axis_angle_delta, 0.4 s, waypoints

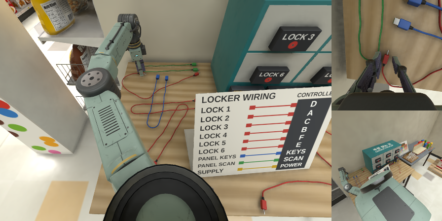R 899 132 29, 1 -8 -100, -99 -16 0, 29. Base. Head 0 53. Camera 230 0 565, 60 0 -80, 0 -100 0

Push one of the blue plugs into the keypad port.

position: -0.7 -1.9 3.7; rotation: -0.12 -0.01 0.99 10.9; gripper: 4.0
